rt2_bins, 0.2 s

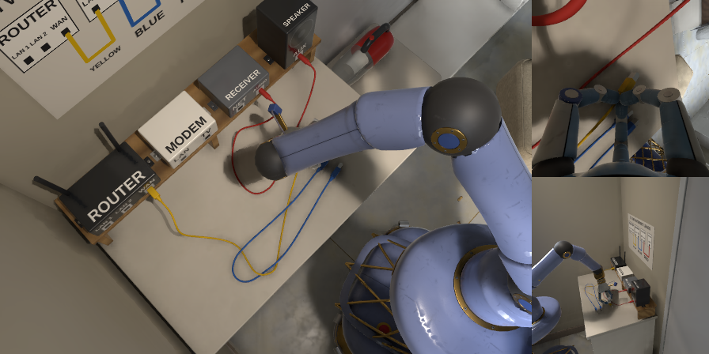R 519 -108 33, -4 -55 -83, -90 -35 27, 2, tips 0 -10 132, 7 4 129, -7 6 132. Camera 408 256 996, 15 -24 -96, -86 -51 -1

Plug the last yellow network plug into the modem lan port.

0 128 129 130 128 128 128 255 128 129 128 128 128 128 129 127 128
